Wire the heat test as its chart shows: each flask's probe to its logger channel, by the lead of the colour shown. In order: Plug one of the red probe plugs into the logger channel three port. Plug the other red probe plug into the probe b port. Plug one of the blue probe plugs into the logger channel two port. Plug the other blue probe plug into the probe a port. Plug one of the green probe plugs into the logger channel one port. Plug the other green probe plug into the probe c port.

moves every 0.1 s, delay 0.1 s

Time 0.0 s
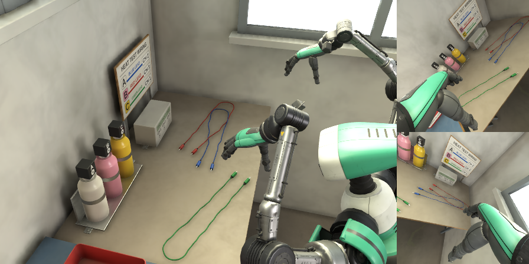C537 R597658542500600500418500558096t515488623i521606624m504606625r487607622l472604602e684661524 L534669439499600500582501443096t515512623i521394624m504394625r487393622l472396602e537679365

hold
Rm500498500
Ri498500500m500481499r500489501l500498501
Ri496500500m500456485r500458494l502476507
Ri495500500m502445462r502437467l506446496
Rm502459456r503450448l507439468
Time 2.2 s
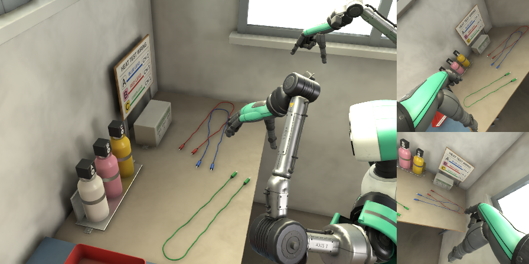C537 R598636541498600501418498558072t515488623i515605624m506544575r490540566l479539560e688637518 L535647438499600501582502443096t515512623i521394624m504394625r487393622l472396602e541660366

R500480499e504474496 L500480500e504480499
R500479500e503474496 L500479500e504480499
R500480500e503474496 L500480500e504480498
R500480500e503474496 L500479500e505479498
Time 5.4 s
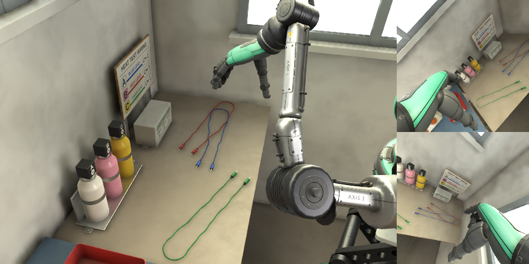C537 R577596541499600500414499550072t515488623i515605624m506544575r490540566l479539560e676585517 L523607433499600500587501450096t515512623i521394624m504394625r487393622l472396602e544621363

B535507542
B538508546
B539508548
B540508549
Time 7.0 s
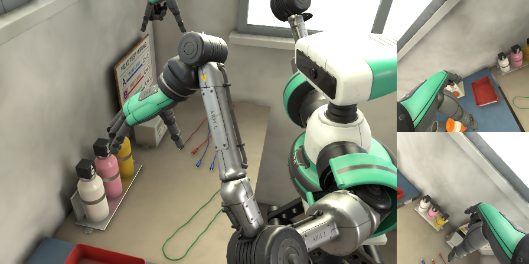C537 R473596503500600500400500506072t515488623i515606624m506544575r490540566l479539560e571585526 L474608382500600500600500494096t515512623i521394624m504394625r487393622l472396602e525621329

hold
hold
hold
hold
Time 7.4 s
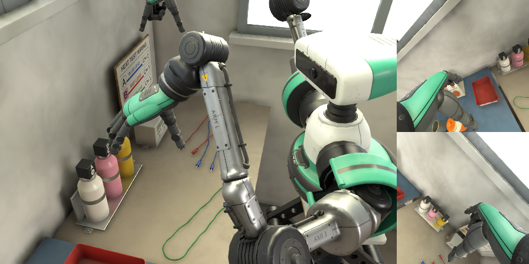C537 R473596503499600500400499505072t515488623i515605624m506544575r490540566l479539560e569585526 L475607382499600500600501495096t515512623i521394624m504394625r487393622l472396602e525621328

hold
hold
hold
hold
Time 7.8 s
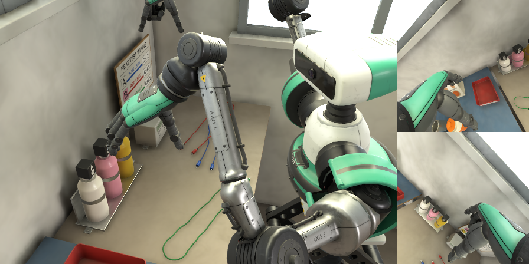C537 R473596503500600500400500505072t515488623i515606624m506544575r490540566l479539560e569585526 L474608382500600500600500495096t515512623i521394624m504394625r487393622l472396602e525621328

hold
hold
R500501502500501500500
R500503509500503500500
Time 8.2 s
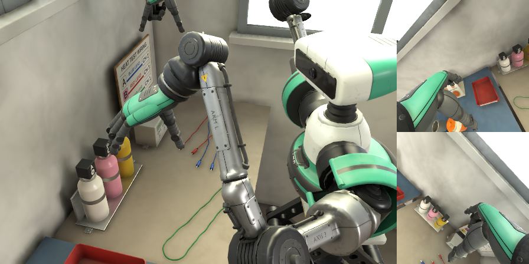C537 R473596503500600500400500506072t515488623i515605624m506544575r490540566l479539560e569585526 L474607382499600500600501495096t515512623i521394624m504394625r487393622l472396602e525621328

R501506519501506500500
R502510529502509501500
R503515539502511501500e514504510
R505521547502514501500e516505511
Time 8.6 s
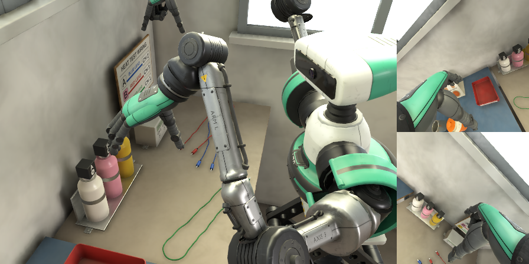C537 R473600512499600502401499516072t515488623i515606624m506544575r490540566l479539560e572587529 L474607382499600500600501495096t515512623i521394624m504394625r487393622l472396602e525621328

R507526553502516500500e518509514
R510533557502517500500e518513516
R513540559502517500500e520515517
R517548558501517499500e521518518
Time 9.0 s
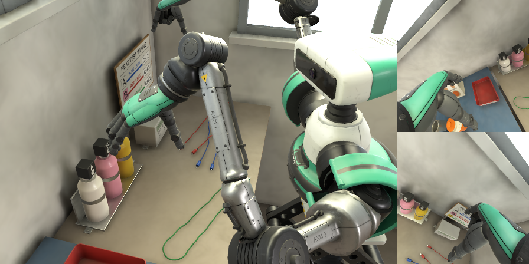C537 R477613535499600504408498539072t515488623i515606624m506544575r490540566l479539560e579591534 L474608382499600500600501495096t515512623i521394624m504394625r487393622l472396602e525621328

R519554554501516499500e520520518
R519561546500515498500e519523518
R519567536499512498500e516526517
R518571525498509498500e515528516
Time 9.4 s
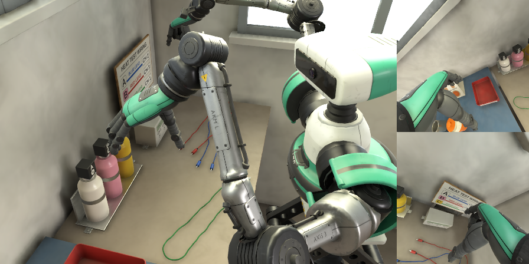C537 R485637557502600503419499559072t515488623i515606624m506544575r490540566l479539560e588600542 L474607382499600500600501495096t515512623i521394624m504394625r487393622l472396602e525621328

R516574512497507498500e512530515
R513572499497504498500e508530514
R510567488496500499500e506529512
R506558482495497501500e505525509
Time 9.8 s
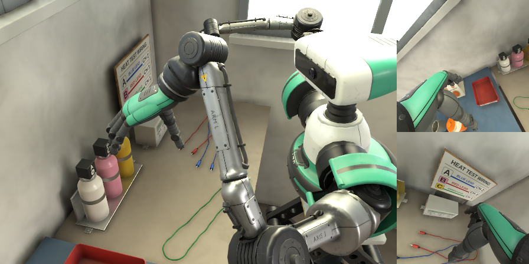C537 R492668560504600499424504565072t515488623i515606624m506544575r490540566l479539560e594613549 L474607382499600500600501495096t515512623i521394624m504394625r487393622l472396602e525621328

R503547481494493503500e506521506
R500535483494491504500e505513503
R499525485494490506500e506508501
R499519488495491506500e507507501
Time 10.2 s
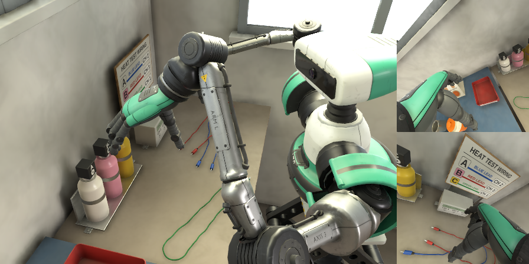C537 R492687553500600490418505556072t515488623i515606624m506544575r490540566l479539560e596622552 L474607382499600500600501495096t515512623i521394624m504394625r487393622l472396602e525621328

R499515490495493506500e506507501
R499512491496494505500e505505501
R500508493497495504500e504503500
R500505495498497503500e503502500
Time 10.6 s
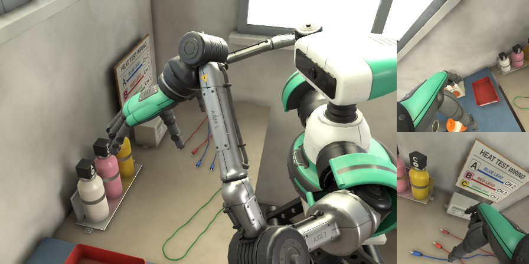C537 R491693548493598484412501547072t515488623i515606624m506544575r490540566l479539560e599624552 L474607382499600500600501495096t515512623i521394624m504394625r487393622l472396602e525620328

R500503497499499502500
hold
hold
R497513501t500501500i500499500
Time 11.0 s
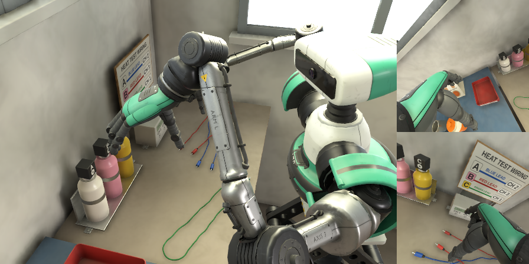C537 R491695547491598482411500545072t515488623i515606624m506544575r490540566l479539560e599625552 L474607382499600500600501495096t515512623i521394624m504394625r487393622l472396602e525620328

R493527502t500506502i500494502
R490542503t500511501i500489501
R487552504t500514500i500485498
R486558504500500500500t500511498i500488496
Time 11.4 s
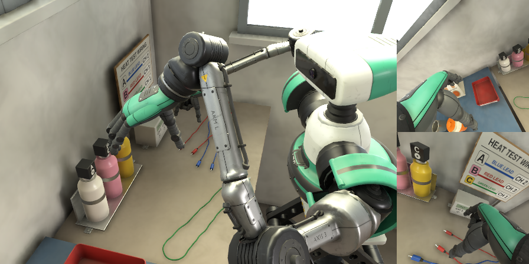C537 R488708548491598482411500545058t515496625i515596626m506544575r490540566l479539560e595630554 L474607382499600500600501495096t515512623i521394624m504394625r487393622l472396602e525621328

R486560503t500509493i500490489
R489558502t500511487i500489485
R492553502t501511485i501490487
R496541502t501511488i501490493
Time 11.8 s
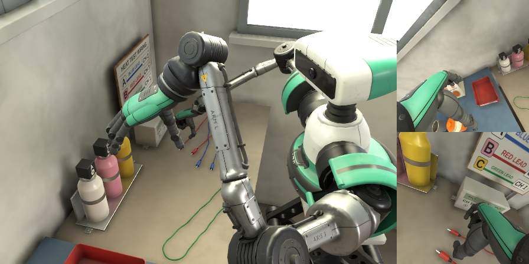C537 R482733549492598482411501545035t516512615i516579611m506544575r490540566l479539560e585645555 L474607382499600500600501495096t515512623i521394624m504394625r487393622l472396602e525621328

R498527501t501512494i501490498
R500513500t500507498i500495500
R500504500t500503500i500496500
Ri500498500
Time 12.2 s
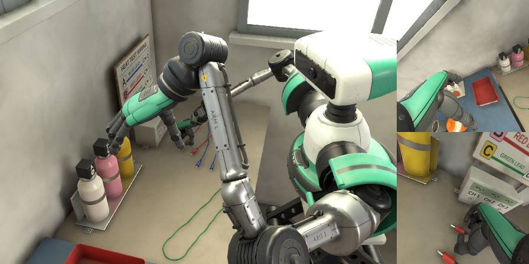C537 R481744550491598482411500545018t517523606i517569608m506544575r490540566l479539560e581653554 L474607382499600500600501495096t515512623i521394624m504394625r487393622l472396602e525621328

hold
Rt501503500
Rt500502499i500497499m500500499r500500499
Rt500502500i500499500m500500499
Rt500501500i500498500
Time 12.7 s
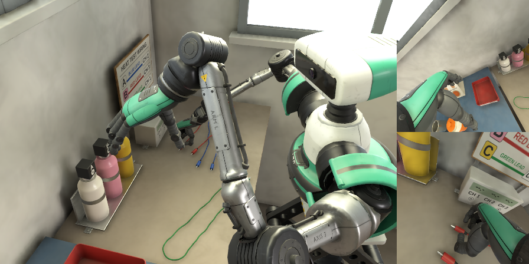C537 R481744550491598482411500545015t517525606i517567607m506544574r490540566l479539560e581653554 L474607382499600500600501495096t515512623i521394624m504394625r487393622l472396602e525621328

Ri500501500m500500501
Ri500501500
R500501501
R501504502
R502508503
R501511502
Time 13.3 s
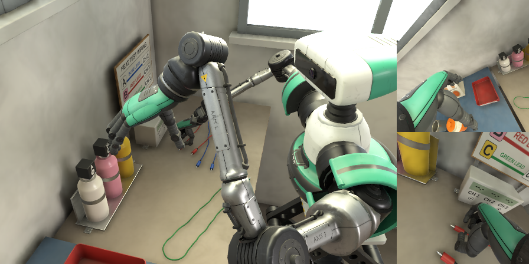C537 R481744550491598482411500545014t517526606i517567607m506544575r490540566l479539560e581654553 L474607382499600500600501495096t515512623i521394624m504394625r487393622l472396602e525621328

R500513502
R500511501
R500508500
hold
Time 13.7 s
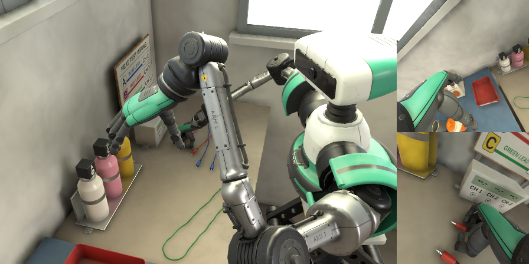C537 R482749551491598482411500545014t517526606i517567607m506544575r490540566l479539560e580657553 L474607382499600500600501495096t515512623i521394624m504394625r487393622l472396602e525621328

hold
R500502500
hold
Rt501502501i500498501
R500502499t500505500i500495500
hold
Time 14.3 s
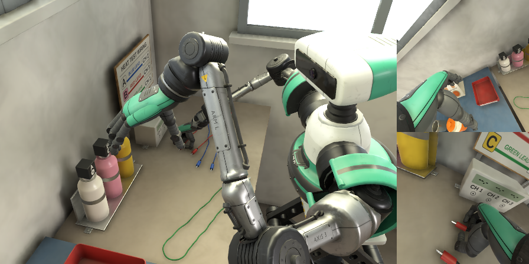C537 R482750551491598482411500545013t517527606i517567608m506544575r490540566l479539560e579657553 L474607382499600500600501495096t515512623i521394624m504394625r487393622l472396602e525621328

R500502499i500495500
Ri500495500
hold
Rt500502500i500495500
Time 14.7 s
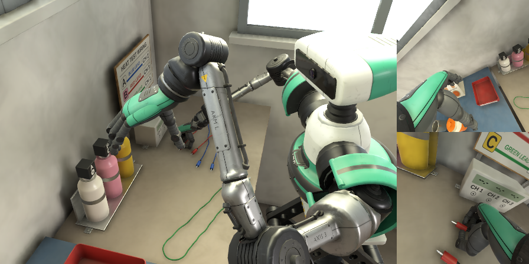C537 R481750551491598482411500545006t517531606i518561608m506544574r490540566l479539560e579657553 L474607382499600500600501495096t515512623i521394624m504394625r487393622l472396602e525621328

Rt500503501i500495501
Rt500503501
Rt500500499i500499499
Rt501504498i501496497m500500497r500500498l500500498
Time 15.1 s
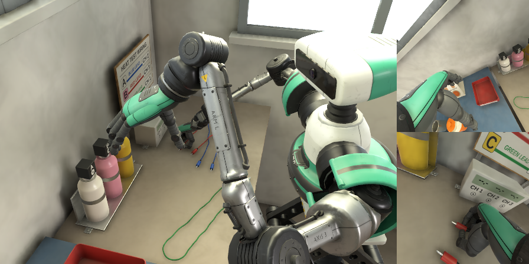C537 R481750551491598482411500545003t517533607i518558609m506544574r490540566l479539560e579657553 L474607382499600500600501495096t515512623i521394624m504394625r487393622l472396602e525621328

Rt501507496i501493495r500500497
Rt501508497i501493496m500500497r500500497l501500497
R500500499500501500500t501509496i502492496m500500497r500500497
R500492499500502500500t501508497m500500497r500500497l501501498
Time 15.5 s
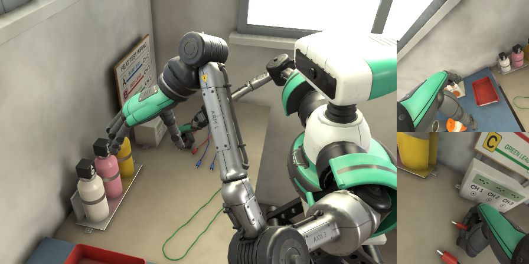C537 R482750551491598482411500546001t517534605i519557607m506544571r490540563l479539557e579657553 L474607382499600500600501495096t515512623i521394624m504394625r487393622l472396602e525621328

R501483500499503500500t501506497i501493497m500500497r500500497l500500498
R502474505499508500500t501503499i500495498m500500497r500500497l500500498
R504470510498514499500t501502499i500496498m500500497l500500498
R506477517497521498500t501503499m500500497r500501498l500501498
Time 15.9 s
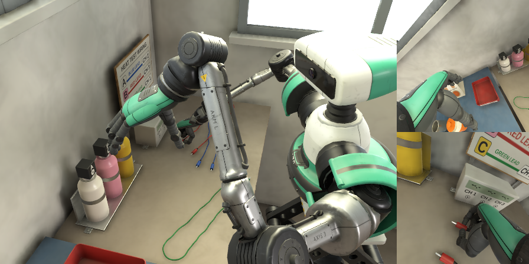C537 R482742552489598482416500554001t518534606i519557608m506544567r490540560l479540554e581653554 L474607382499600500600501495096t515512623i521394624m504394625r487393622l472396602e525621328

R507488522496525498500t500504498i501494497m500500497r500501498l500501498
R508494524496526498500t500505498i501493497l500501498
R509495525496527498500t500504498i501494497m500501498r500501498
R509495525496527498500t500503499i501496498l500501499
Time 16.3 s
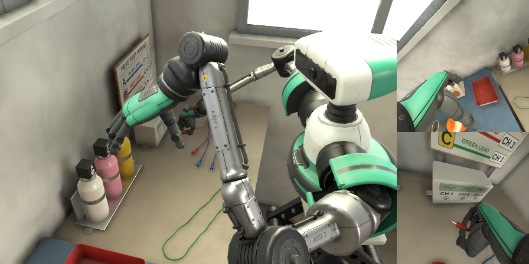C537 R485737561485597481441506580001t518534606i518557608m506544564r490541557l478541552e583649554 L474607382499600500600501495096t515512623i521394624m504394625r487393622l472396602e525621328

R508494525496527498500t500503498r499502499
R508494524497527497500t500504498i501494497
R508495524497527497500t500503499i500496498
R508495525496527498500t501504498i501495497
